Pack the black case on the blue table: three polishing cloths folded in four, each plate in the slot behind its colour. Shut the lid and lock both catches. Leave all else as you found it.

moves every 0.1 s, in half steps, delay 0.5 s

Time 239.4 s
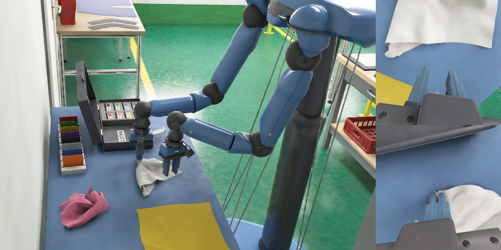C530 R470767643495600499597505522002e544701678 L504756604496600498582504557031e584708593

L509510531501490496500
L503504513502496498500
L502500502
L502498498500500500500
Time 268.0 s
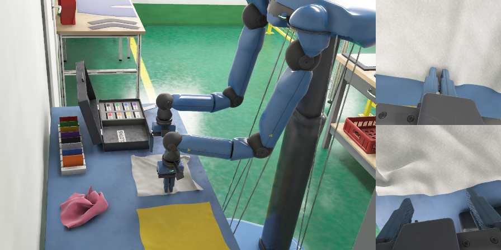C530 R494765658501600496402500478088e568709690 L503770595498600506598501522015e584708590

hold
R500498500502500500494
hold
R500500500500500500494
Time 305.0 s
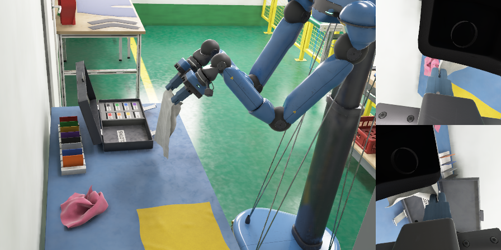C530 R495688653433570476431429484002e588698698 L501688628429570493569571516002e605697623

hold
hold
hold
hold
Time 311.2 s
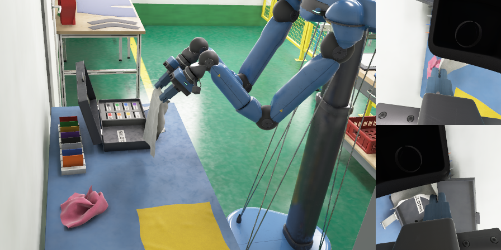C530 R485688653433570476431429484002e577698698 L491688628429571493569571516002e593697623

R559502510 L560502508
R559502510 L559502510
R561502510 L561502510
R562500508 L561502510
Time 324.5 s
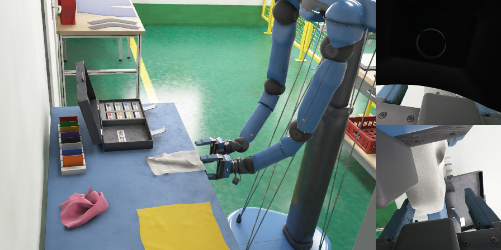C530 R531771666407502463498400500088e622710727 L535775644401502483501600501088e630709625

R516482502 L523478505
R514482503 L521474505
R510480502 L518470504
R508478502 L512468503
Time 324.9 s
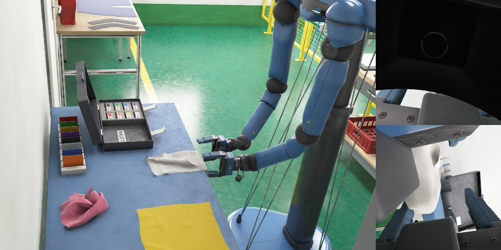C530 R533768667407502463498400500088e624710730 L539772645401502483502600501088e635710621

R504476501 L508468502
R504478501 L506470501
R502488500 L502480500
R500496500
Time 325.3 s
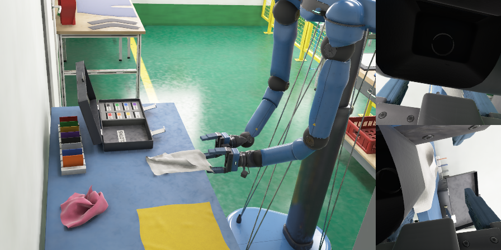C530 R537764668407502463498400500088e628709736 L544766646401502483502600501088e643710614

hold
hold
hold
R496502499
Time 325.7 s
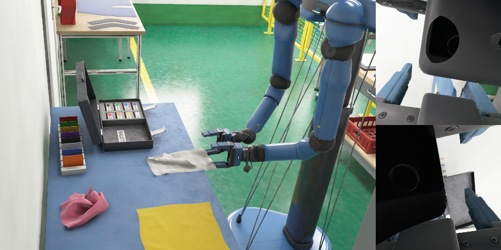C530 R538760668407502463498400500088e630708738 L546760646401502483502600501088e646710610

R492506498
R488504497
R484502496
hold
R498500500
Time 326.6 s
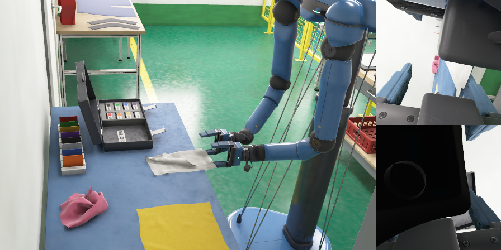C530 R535761667407502463498400500088e629708736 L545760646401501483501600501088e647710610

R500500500500500500493 L498502500500500500493
L498506500
R498504500 L500510500
R498510500500500500493 L500512500
R500514500 L500514500500500500493
R500516500500500500493 L500516498
R500516500 L500516500500500500493
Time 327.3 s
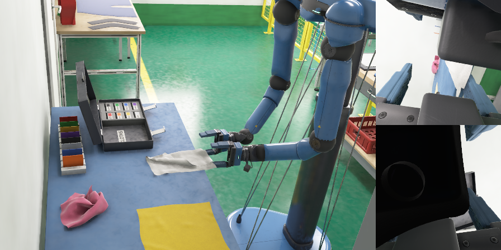C530 R535761667407502463498400500088e629708736 L545760646401501483501600501088e647710610

R500516500500500500493 L500516500
R500516500 L500514500498500500493
R500512500500500500493 L500514500
R500510500 L500512500500500500493
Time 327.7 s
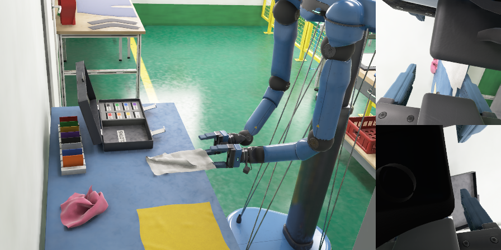C530 R534763667407502463498400500074e628709735 L545763646401501483501600501074e645710611

R500510500500500500493 L500508500
R500506500 L500504500500500498493
R500502500500500500493 L500502500
L502502500500500500493
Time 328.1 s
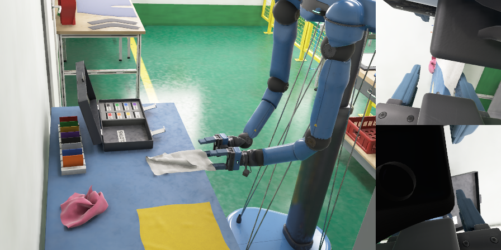C530 R534767667407502463498400500060e626709732 L545766646401501483501600500060e643710614

R500500500500502500493
L500500500500500500493
R500500500500500500493
L500498500500500500493
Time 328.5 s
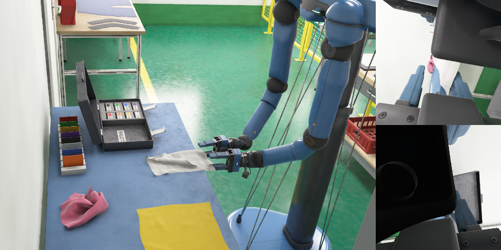C530 R534769667407502463498400500046e625710731 L545768646401502483502600500046e642710615

R500500500500500500493
L500500500500500500493
R500498500500500500493
L500500500500500500493
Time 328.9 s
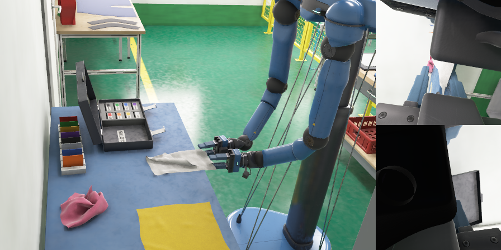C530 R534769667407502464498400500032e625710731 L545768646401502483502600500032e642710615

R500500500500500500495
L500500500500500500496
hold
L500498500500500500497
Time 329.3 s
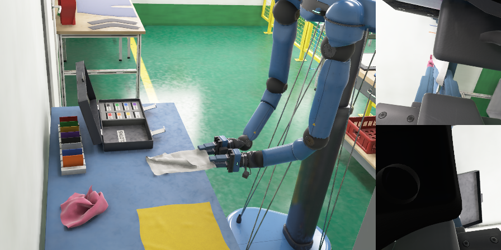C530 R534769667407502463498400500018e625710731 L545768646401502483502600500018e642710615

R500500500500500500497
R500500500500500500497
R500498500500500500497
hold
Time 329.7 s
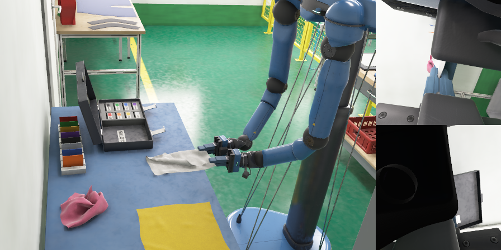C530 R534769667407502463498400500009e625710731 L545768646401502483502600500004e642710615

R502500500500500500497
hold
R500500500
hold
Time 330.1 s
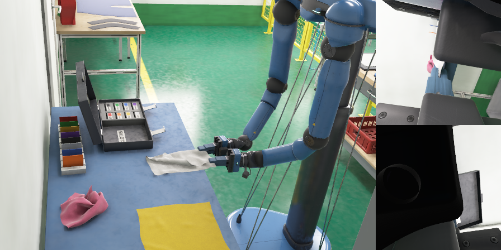C530 R534769667407502463498400500009e625710731 L545768646401502483502600500002e642710615

R500500500502500500497
R500500500
L500500500
R500498500
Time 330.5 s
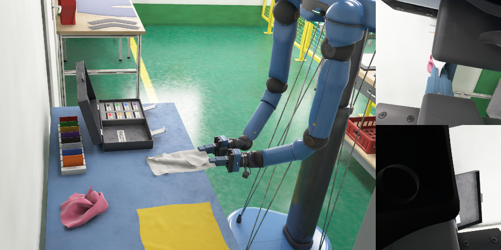C530 R535769667407502463498400500005e625710731 L545768646401502483502600500002e642710615

R498488500501500496500 L499488498501500496500
R495476497504500491500 L495474497504500493500
R493460496505502487500 L493460496505502489500
R492450498506502485500 L491448496506502485500
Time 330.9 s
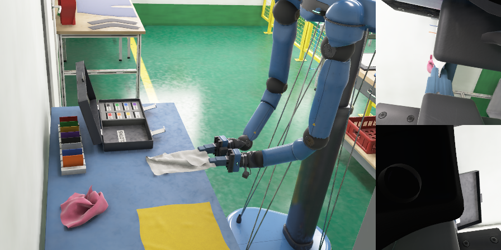C530 R534769667407502463499400499004e625710731 L545768646401502483502600500002e642710615

R491446496506502485500 L487444493506502483500
R485446494506504485500 L483444492506504485500
R481448494506504485500 L477446493505504487500
R479448491505504487500 L475448492505504487500
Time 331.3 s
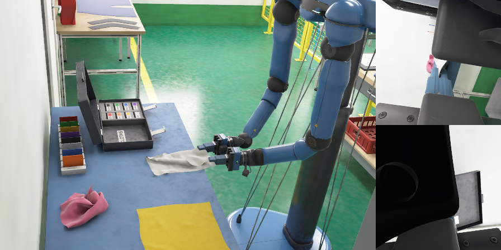C530 R534766667407505464495400498004e627709733 L545766646402505483505600502002e645710612

R478448491505504487500 L476448490505502487500
R477450493505502487500 L476448488505502487500
R479450493505502487500 L476446490505504487500
R479448491506504485500 L477446493505504487500
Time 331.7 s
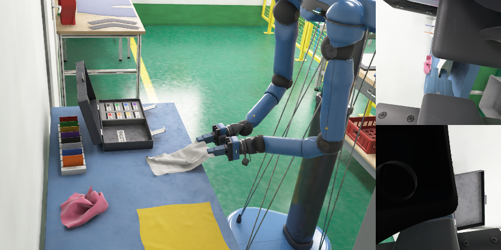C530 R531754666408518466483402494004e632707739 L542754644403518486517598506002e653709605

R479450491506504485500 L477448493503504486500
R479452491505504487500 L476450490503504486500
R478450491505502487500 L474450490506504485500
R476452490505502487500 L472450489505502487500
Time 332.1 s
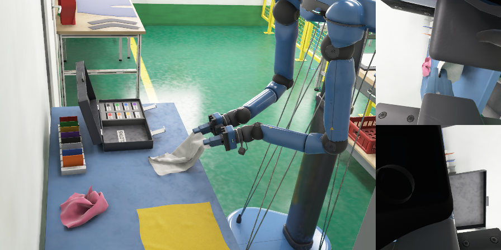C530 R526743664409529469473404491004e633707739 L536742642405528489527596509002e657708605

R472452489503504486500 L468452488503502486500
R468454488503504488500 L465454490503504486500
R466454488503502488500 L464454488503504488500
R468454488503504488500 L464454488503502488500
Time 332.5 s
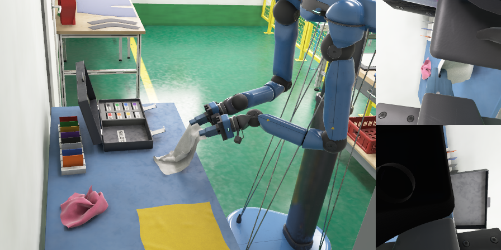C530 R522731662412539473462408489004e630709735 L531730640408538493537592511002e656709608

R468454488505504489500 L466454488503502488500
R468456488505502489500 L466452488503502488500
R467456490503502488500 L466454488503502488500
R467454490503504488500 L466454488503504488500
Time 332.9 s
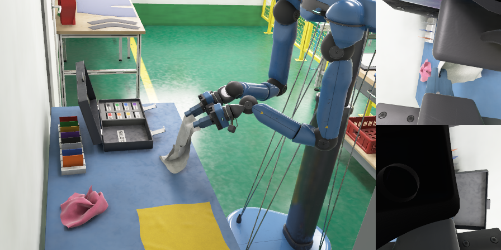C530 R516721660416549476453413487004e622710726 L524719638412548497547587513002e648710614

R472452489503504488500 L468452488503502486500
R476448490503502486500 L472450489503502486500
R477446493503502488500 L475448492503502488500
R477448493503502488500 L477448493503502488500
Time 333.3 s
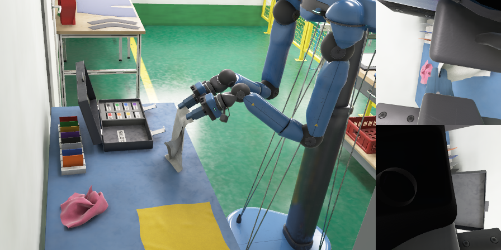C530 R508711657420557479445418486004e611710716 L516709635417555500555582514002e635710618

R481456494502502490500 L479454493502500490500
R484468496502502492500 L485466494502500492500
R492482498 L493482496
L498494500
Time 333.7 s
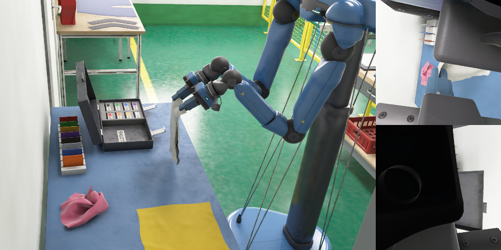C530 R502700655426565482437424485004e597707706 L509698633423563503563576514002e618708620

hold
hold
hold
hold
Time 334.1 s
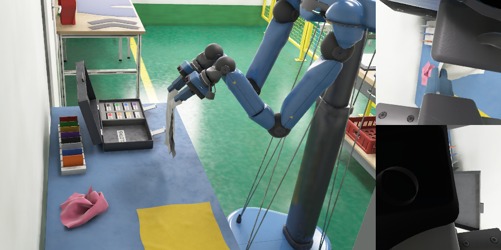C530 R497691654431570484431429485004e586702699 L504689631428569505569571515002e605703621

hold
hold
hold
hold
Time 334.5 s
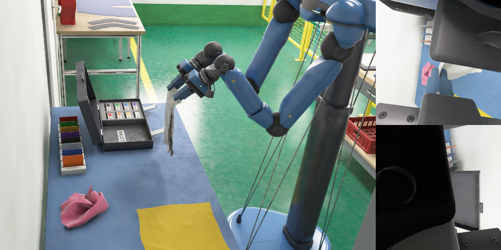C530 R497690654431571485431429485004e585702698 L504688631428569505569571515002e604702621

hold
hold
hold
hold
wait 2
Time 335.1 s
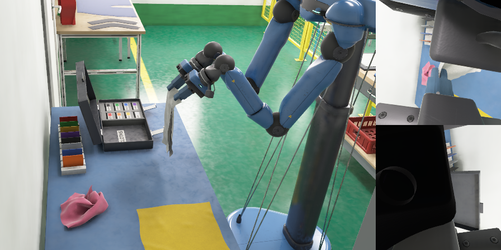C530 R497690654431571484431429485004e586702698 L504688631428569505569571515002e604703621

hold
hold
hold
hold
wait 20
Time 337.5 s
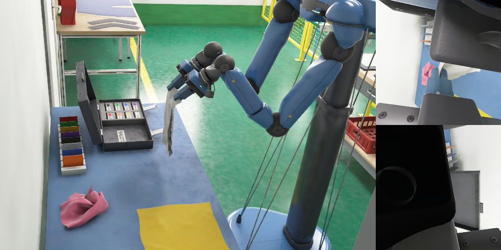C530 R497690654431571484431429485004e586702698 L504688631428569505569571515002e604703621

hold
hold
hold
hold
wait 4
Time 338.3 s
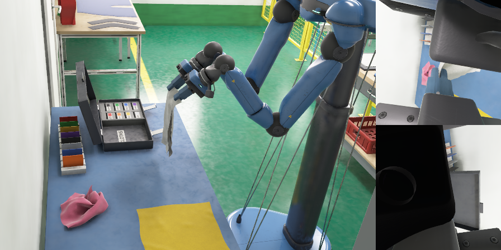C530 R497690654431571484431429485004e586702698 L504688631428569505569571515002e604703621

hold
hold
hold
hold
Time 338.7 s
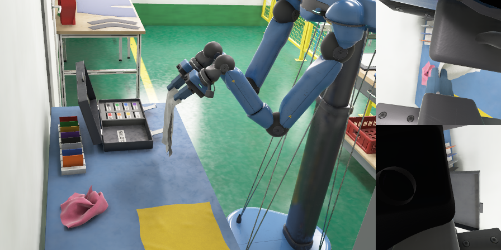C530 R497690654431570484431429485004e586702698 L504688631428569505569571515002e604703621

B501499500
B503492500
B506481500
L497500505 B509469500
B513459500
B516450500
B517445500
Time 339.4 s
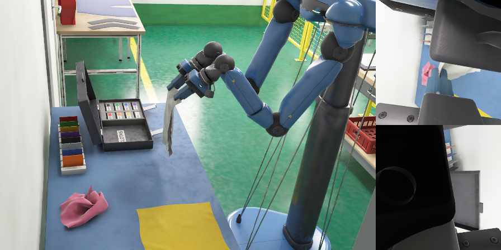C530 R497690654431570485431429485004e585702698 L503688631428569505569571515002e604703621

B518442500
B518442500
B517445500
B515451500
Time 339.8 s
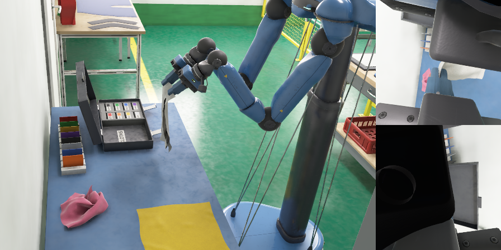C530 R489690667431570485431429485004e579702710 L496688644428569505569571515002e597703632

B513459500
B510469500
B506480500
hold
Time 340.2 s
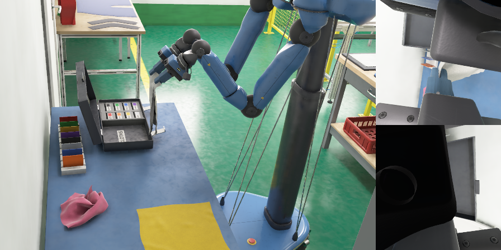C530 R475690692431571484431429485004e565702733 L482688669428569505569571515002e583702656

hold
hold
hold
hold
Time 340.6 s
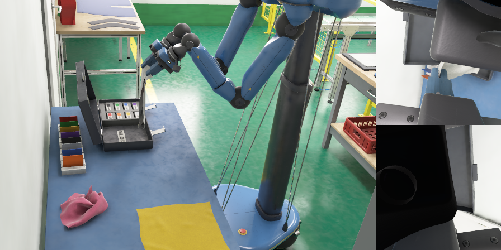C530 R466690708431571484431429485004e555702750 L472688685428569504569571515002e574702673

hold
hold
hold
hold
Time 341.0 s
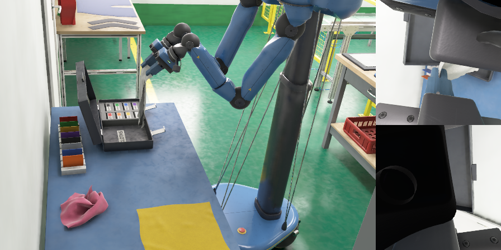C530 R467690706431570485431429485004e555702752 L473688683428569505569571516002e573702674

hold
hold
hold
hold
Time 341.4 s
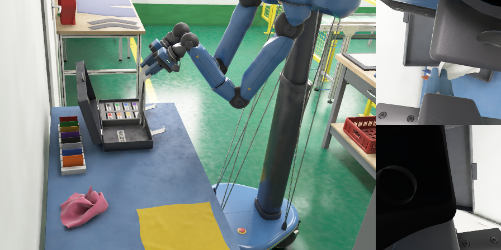C530 R466690708431571484431429485004e555702752 L472688685428569505569571515002e573703674

hold
hold
hold
hold
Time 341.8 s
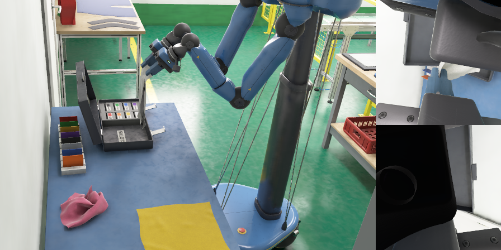C530 R466690707431571485431429485004e555702752 L473688684428569505569571515002e573703674

hold
hold
hold
hold
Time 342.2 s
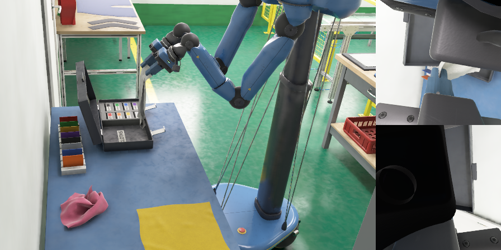C530 R466690707431571485431429485004e555702752 L473688684428569505569571515002e573703674

hold
R506516501504504499500 L499524498504504499500
R510532502509508498500 L497546497509508498500
R508540500507504497500 L500550500507506496500
R504540499503502495500 L504544501503502495500
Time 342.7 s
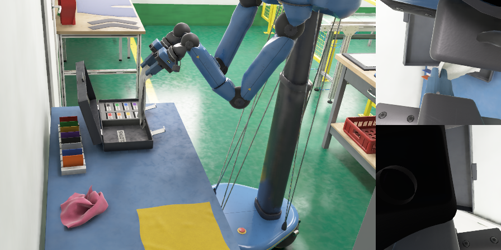C530 R466690707431571485431429485004e555702752 L473688684428569505569571515002e573703674

R502542500502500492500 L502542500501500494500
R498540501501500494500 L496540499501500494500
R486532499501500494500 L486534497501500494500
R475526494501500494500 L477526495501500494500
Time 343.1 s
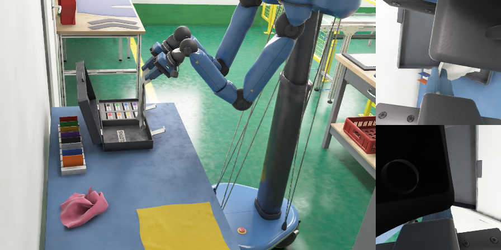C530 R467694707431572490430430485004e556702752 L472695684429570510570570516002e575704673

R469522491501500494500 L469520493502500492500
R467520490501500494500 L465518492502500492500
R465520492501500494500 L465520492501500494500
R466520494500500492500 L469522493501500494500
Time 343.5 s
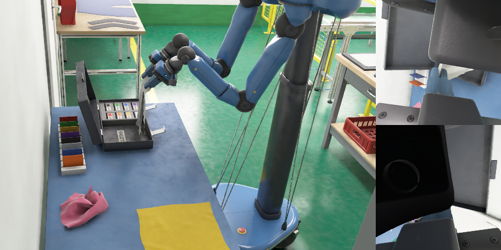C530 R467704707435575491427434484004e558704754 L472704684432573511573566516002e579705672

R470522495500500492500 L471522493501500494500
R473524494501500494500 L471524493501500494500
R473526492501500496500 L473528494501500494500
R473528494501500494500 L473528494501500494500
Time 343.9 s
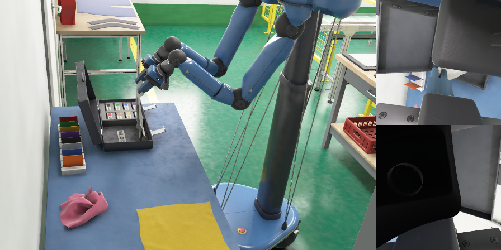C530 R460709705438578492424438483004e554701752 L464709682436576512577562517002e573703672

R473530494501500494500 L473528494501500494500
R473530494501500496500 L475530494501500494500
R475528494501500496500 L475530494501500494500
R475528494501500494500 L475528494501500496500
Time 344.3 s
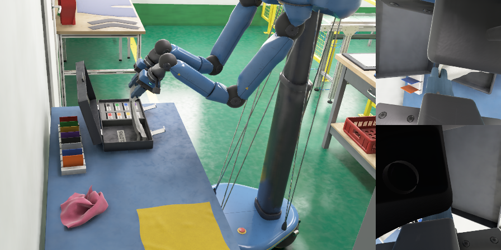C530 R453714704443581493420442483004e548698750 L458715681440579513580558518002e567700671

R475530494501500494500 L475528494501500496500
R477532495501500496500 L477532493501500496500
R479532495501500496500 L477532493501500496500
R477530495501500496500 L479532495501500494500
